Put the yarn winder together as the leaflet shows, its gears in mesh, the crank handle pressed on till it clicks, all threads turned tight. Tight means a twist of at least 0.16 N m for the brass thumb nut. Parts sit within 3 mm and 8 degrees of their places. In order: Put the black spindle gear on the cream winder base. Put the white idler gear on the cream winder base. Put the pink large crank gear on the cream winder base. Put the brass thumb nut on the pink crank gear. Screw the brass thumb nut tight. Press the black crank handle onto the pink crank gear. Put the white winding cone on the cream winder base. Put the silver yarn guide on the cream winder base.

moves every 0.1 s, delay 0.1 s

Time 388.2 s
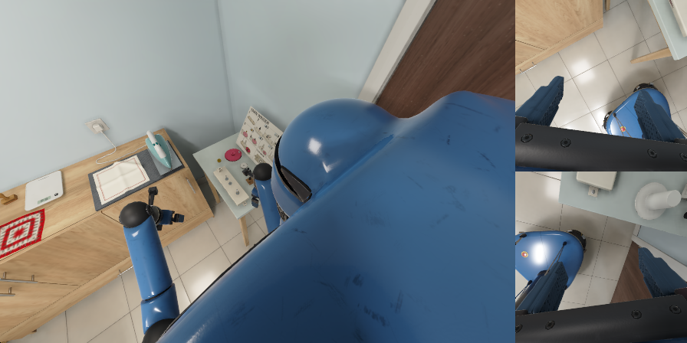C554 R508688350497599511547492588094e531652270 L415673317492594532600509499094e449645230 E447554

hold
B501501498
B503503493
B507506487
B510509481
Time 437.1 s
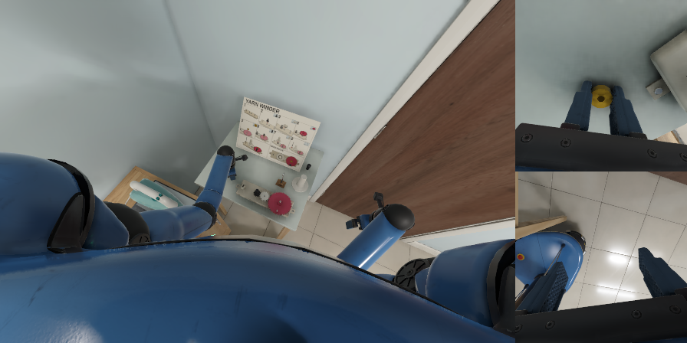C562 R611685286508599508600492498094e551650229 L469722362500600500526500403027e458646285 E509562

L513479498500499500500
L526479494499497500500
L538485490499496500500
L546491487499495499500
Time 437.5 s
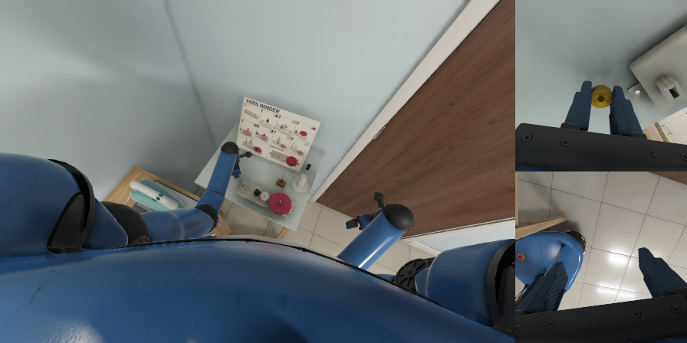C562 R611685286508599508600492498094e551650229 L480715360500600500529499404027e461646283 E509562

L548493484499495499500
L548492481499495499500
L546491477500495499500
L543490474500496500500
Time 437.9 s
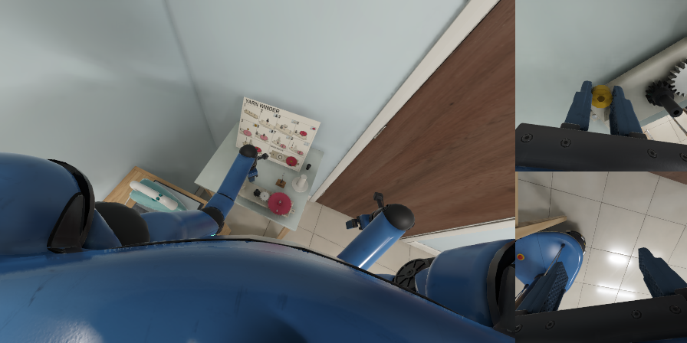C562 R611685286508599508600492498094e551650229 L503711350501600499537499407027e466647280 E509562

L541489471500496500500
L539489468500497500500
L537489466500497500500
L535488465
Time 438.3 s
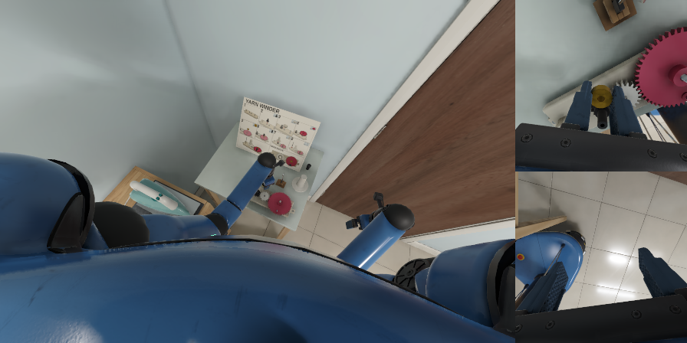C562 R611685286508599508600492498094e551650229 L521706336500600500542500409027e469647275 E509562

L532488465500498499500
L529489466500498500500
L523497471
L516505479500499500500
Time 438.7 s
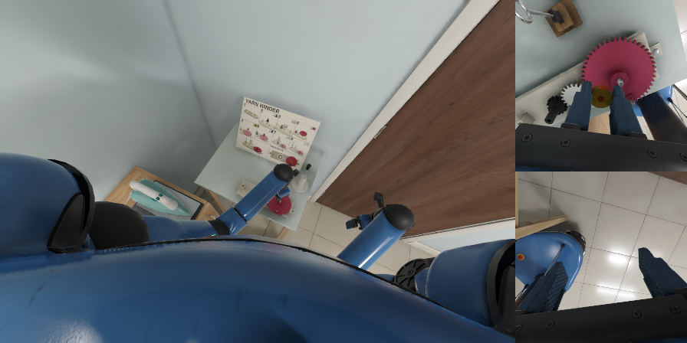C562 R611685286508599508600492498094e551650230 L532704322500600500544500410027e471648271 E509562

L508510489
L502510497
L500506500
hold
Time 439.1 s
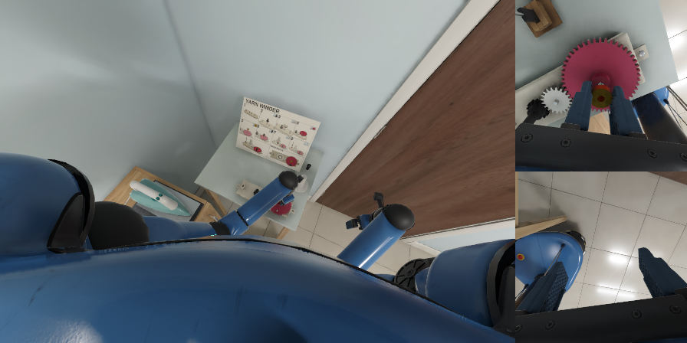C562 R611685286508599508600492498094e551650229 L534707320500600500544500410027e471648270 E509562

hold
L500502500
L500505501500500499500
L500506501
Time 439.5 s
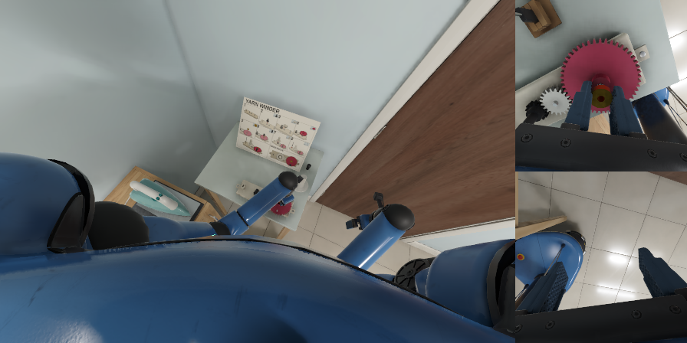C562 R611685286508599508600492498094e551650230 L534709321501600500544500410027e471648270 E509562

L499506500
L499505500
L500505500
L500504500
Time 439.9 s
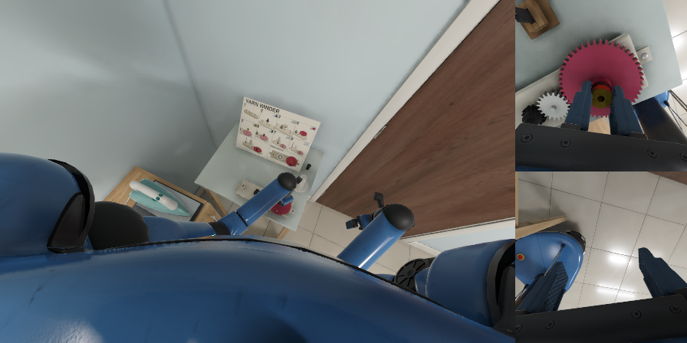C562 R611685286508599508600492498094e551650230 L534711320501600500544499410027e471648270 E509562

hold
hold
L500502500500523500500
L500502500500546500500
